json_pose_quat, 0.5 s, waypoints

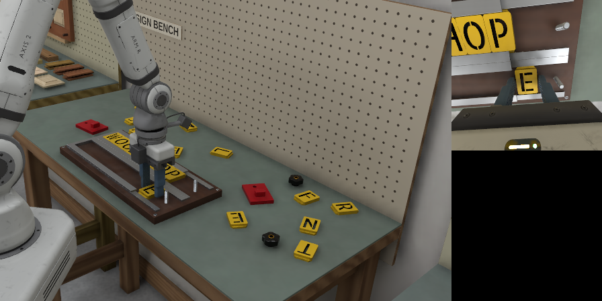R 327 -238 35, 1 -1 -100, -68 -74 0, 43. Base. Camera -721 -470 651, 90 6 -43, 9 -99 6
{"arm": {"position": [0.327, -0.238, 0.035], "rotation": [0.002, 0.932, -0.363, 0.006], "gripper": 0.043}, "base": [0.000, 0.000, 0.000]}

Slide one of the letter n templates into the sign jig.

{"arm": {"position": [0.364, -0.197, 0.038]}}
